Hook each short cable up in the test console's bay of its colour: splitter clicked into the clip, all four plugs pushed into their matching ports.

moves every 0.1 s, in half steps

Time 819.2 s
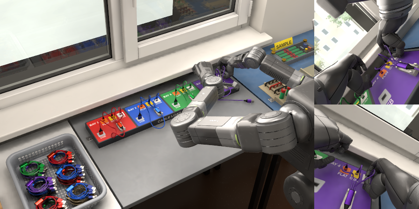C541 R573779620473596504457484589000t517539604i519555608m507545563r490543556l479542551e662751556 L548769608479579557503559419005t518467607i518438608m506457574r490460567l478461559e525734490

R502508498t500499500i500499500
R502502498i500501500e503494506
R504496498t500498500i500502500
R514486505t500497500i500503500
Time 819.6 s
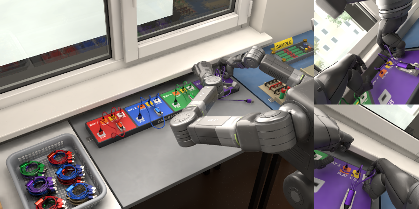C541 R573779620474597503457486589000t517538604i519556608m507545563r490543556l479542551e663750557 L548770609479579557503559419011t518471607i518434608m506457574r490460567l478461559e525734490

R529478511t500497500i500503500
R544458518t500496501i499506499m500499504r500498503l500499503
R556440517502504502500i499504500m500498507r500497504 L502498498
R582442498505512506500t500498502i499502500m500499508r500498507l501498506
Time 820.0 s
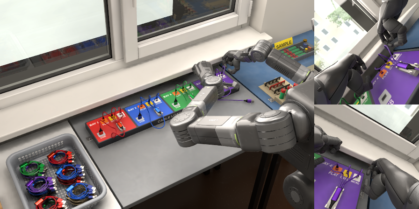C541 R581771624474596504458485590004t517534605i518562608m507544566r490541558l478541553e669749560 L548769608479579557503559419011t518471607i518434608m506457574r490460567l478461559e525734490

R606458470505522512500m500500507l500499503 L504498496500500498500
R611472441507528515500m500500505r500500504 L518492476493506491500
R597478417512532517500m500500502l500500502 L536484452484512481500
R562488392512534517500m500500502r500500502 L558480428475518468500e452450478
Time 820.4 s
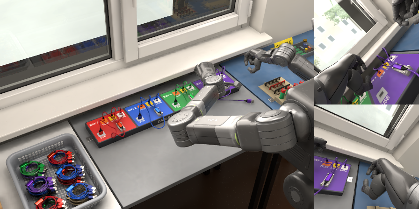C541 R602764614466593515477476594005t517533606i518562608m507543573r490540564l478540556e688757549 L552768604486583554503555416011t518471607i518434608m506457574r490460567l478461559e521731488

R526500375511532515500r500500502 L578480414466522461500
R511522376509526511500l500500502e510550397 L597484417460526456500
R510544391507520507500e517540400 L610490427458528456500
R511552425e523524422 L621494442458528456500
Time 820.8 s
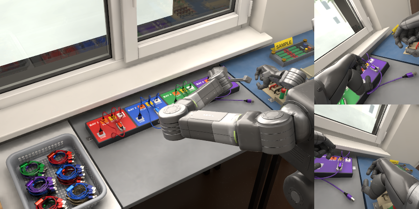C541 R606768591463588529497468595005t517533607i518562608m507543574r490540566l478540559e693767528 L572766586520593530500531405011t518471607i518434608m506457574r490460567l478461559e514720487

R510546453502504502500e523510448 L626502454458528456500
R506528479 L612524475458526460500
L590546496462522463500
L553556505476514476500
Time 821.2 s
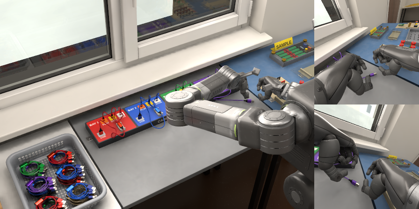C541 R607775585462588530500467594005t517533607i518562608m507543574r490540566l478540559e696768521 L596771579548587497487503401011t518471607i518434608m506457574r490460567l478461559e520716497

L518556504
R500498498 L502536500
hold
hold
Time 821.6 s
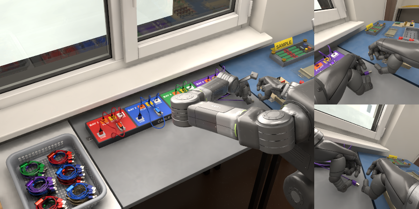C541 R607775585462588530499467595005t517533607i518562608m507543574r490540566l478540559e696768521 L598778580552585492485500401011t518471607i518434608m506457574r490460567l478461559e523720498

hold
hold
L500498498500500498500
hold
R500500498
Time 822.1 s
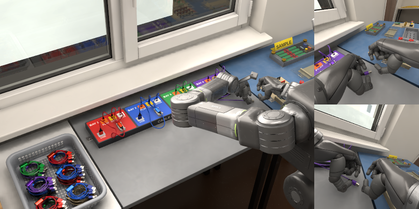C541 R607775585462588530499467595005t517533607i518562608m507543574r490540566l478540559e696768521 L598778580552585492485500401011t518471607i518434608m506457574r490460567l478461559e523720498

L500498498
hold
hold
R483512492496506498500t501505500i501495500 L494496501
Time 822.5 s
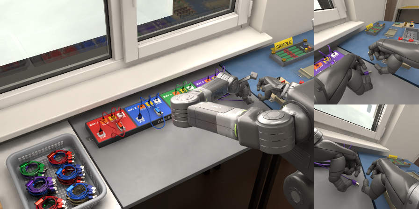C541 R607775585463588530500468595005t517533607i518562608m507543574r490540566l478540559e696768521 L598778580552585492485500401011t518471607i518434608m506457574r490460567l478461559e523720498

R468526483493512495500 L488492505
R466534483495512494500t500504500i500494500 L483490508
R479534492498508496500i501494500 L484490505
R492524503i501495500 L490494503
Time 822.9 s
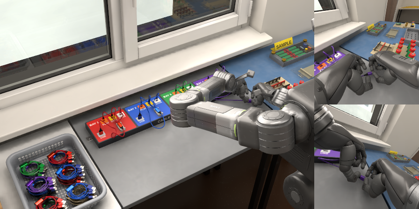C541 R601783582467590529505471596000t518538607i519554609m507543574r490540566l478540559e687771517 L595777581553585492485500401011t518471607i518434608m506457574r490460567l478461559e522719498

R501514510t500501500i501495499
R503506514t500502500
R503504512t500502499i500498499
R503506512t501508495i501493496m500500497r500500498l501500499
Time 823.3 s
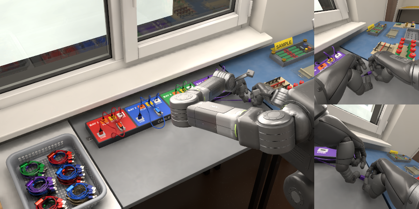C541 R602784585467590529506471595000t517538607i520551607m507543574r490540566l478540559e687770518 L595777581552585492485500401011t518471607i518434608m506457574r490460567l478461559e522719498

R505508512t502513491i502489492r500500497l501500497
R505510512t502514491i502488492m500500497
R503512510t502514492m500500497r500500497
R503510506i502488493m500500497r500500497l500500498
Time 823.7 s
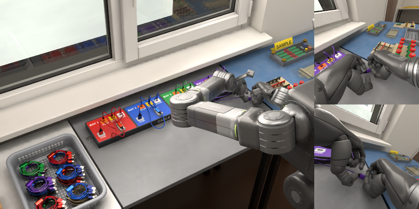C541 R602784587467590530506470595000t518540605i520550606m507544570r490540562l479540556e688770519 L595777581552585492485500401011t518471607i518434608m506457574r490460567l478461559e522719498

Rt501511494i501490494m500500497l500500498
R500510500t502512494i502489494m500500497r500500497l500500498
Rt502512493m500500497r500500497l500501498
Rt502513493i502488493m500500497l500501498
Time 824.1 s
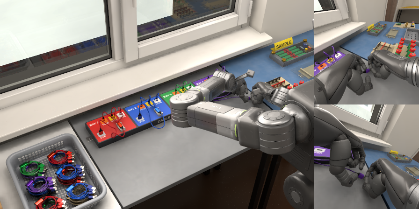C541 R603784587467590530506470595000t518539605i520550606m507544566r491540559l479540554e688770519 L595777581552585492485500401011t518471607i518434608m506457574r490460567l478461559e522719498

Ri502489493m500500497r499501498l500501498
Rt501511494i502490494m500501498
Rt501509495i502491495r500501499l500501499 L500498502
Rt501510495r500502499
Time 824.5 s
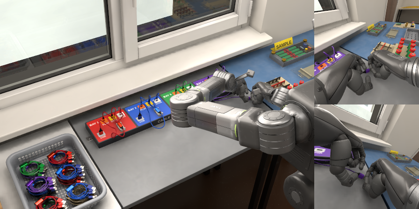C541 R603784587467590530506470595000t518539605i520550606m507545564r490541557l478541552e688770519 L595777581552585492485500401011t518471607i518434608m506457574r490460567l478461559e522719498

Ri502490495 L498500502
Rt501511494i502490494
Rt501512494
Rt502512493i503489493 L500498500
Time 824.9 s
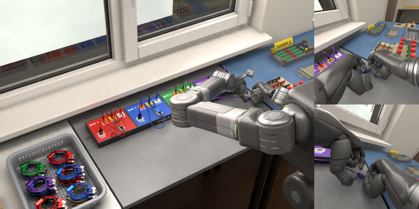C541 R602784587467590530506470595000t518539605i520550606m507545564r490543557l478542552e688770519 L595777581552585492485500401011t518471607i518434608m506457574r490460567l478461559e522719498

R500510500t502513493
R500510502i503488493m500500499
R500510504
R501510506t501510495i502491495
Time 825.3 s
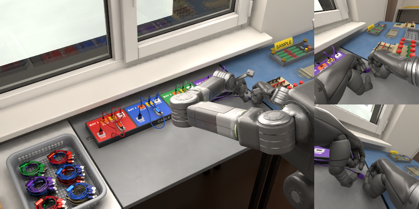C541 R603784588467590530506470595000t518539605i520550606m507545563r490543557l478542552e688770519 L595777581552585492485500401011t518471607i518434608m506457574r490460567l478461559e522719498

R501510506t501507497i501494497m500500501
R498510504t501505498i501495498m500500503r500499502l501499501
R498502504t501507497i501494497l501499502
R500500504
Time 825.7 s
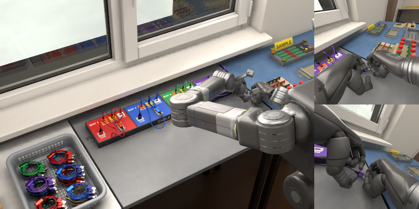C541 R602786589467590529505471596000t518539606i520550607m507545566r490542558l479541553e687770520 L595777581552585492485500401011t518471607i518434608m506457574r490460567l478461559e522719498

R500500504t501508496i501493496
R500502504t501509495
R500504504t501510495i502492495
hold
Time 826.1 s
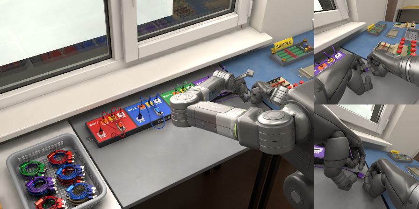C541 R602786590467590529506471596000t518540606i520550607m507545566r490542559l479541554e687770521 L595777581552585492485500401011t518471607i518434608m506457574r490460567l478461559e522719498

R500504502t501511494i502491494l500500499
Rt501509495i502492495m500500498r500501498l500501498
Rt501504498i501497498m500500497r500501497
Rt500501500i501500500l500501498
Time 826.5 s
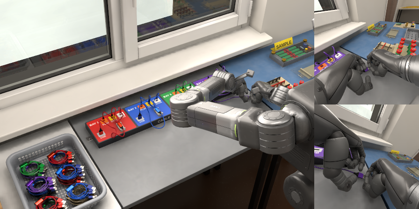C541 R602786590467590529506471596000t518540606i520550607m507545564r490542557l478542552e687770521 L595777581552585492485500401011t518471607i518434608m506457574r490460567l478461559e522719498

Rt500500499m499500500r499500500l500500501
Rm499500503r500499502l500499502
R498502498498500500500i500499499r500499503
R496498496494500501500t501506497i501494496m500499503r500499503l501499502
